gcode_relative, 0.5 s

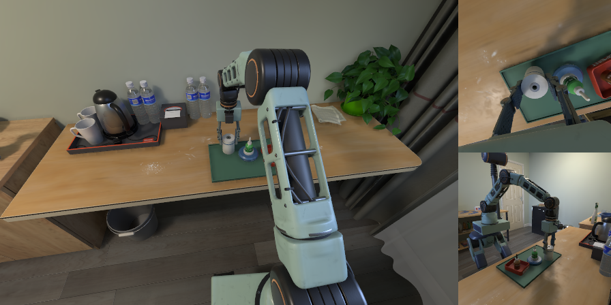R 633 93 73, 0 0 -100, 0 -100 0, 55. Camera 0 130 648, 69 -4 -72, -6 -100 0

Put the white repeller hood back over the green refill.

G91 G1 X-0.2 Y-0.1 Z28.1 A0.0 B0.0 C0.0 S53.5
